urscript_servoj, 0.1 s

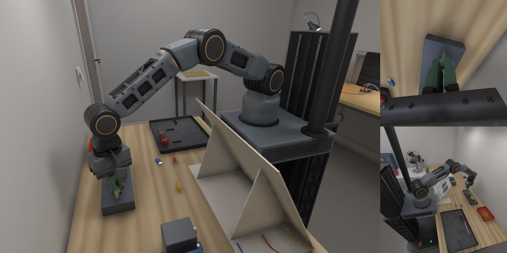R joints -18 59 62 0 59 82, 621 185 96, -1 0 -100, 89 45 -1, 8. Torso joints 587. Base. Camera 566 717 498, -26 -86 -43, -96 29 -1
servoj([-0.3177, 1.0365, 1.0869, 0.0030, 1.0277, 1.4228])
rq_move(235)
set_torso([0.587])
set_base([0.000, 0.000, 0.0000])

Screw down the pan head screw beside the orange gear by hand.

servoj([-0.3185, 1.0346, 1.0902, 0.0014, 1.0250, 1.9448])
rq_move(240)
set_base([0.000, 0.000, -0.0002])
